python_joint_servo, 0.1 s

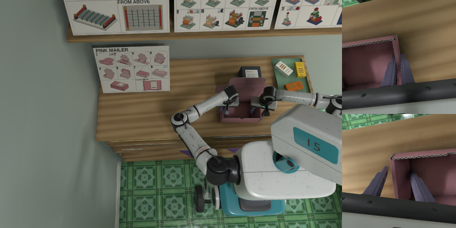R joints 79 25 -99 96 -102 82 -91, 430 -103 830, -2 -8 -100, 27 96 -8, 58. L joints 60 28 -75 96 -115 93 -119, 449 111 827, 0 0 -100, 4 100 0, 9. Torso joints 390. Base. Camera -82 432 2203, 36 -1 -93, -3 -100 0
right.servo_j([1.378, 0.442, -1.731, 1.681, -1.775, 1.435, -1.591])
right.gripper.move(0.058)
left.servo_j([1.056, 0.495, -1.303, 1.669, -2.012, 1.616, -2.079])
left.gripper.move(0.009)
torso.move(0.390)
base.move(0.000, 0.000, 0.000)

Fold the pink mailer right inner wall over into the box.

right.servo_j([1.385, 0.421, -1.751, 1.654, -1.786, 1.432, -1.749])
left.servo_j([1.050, 0.494, -1.308, 1.663, -2.014, 1.610, -2.085])
left.gripper.move(0.000)
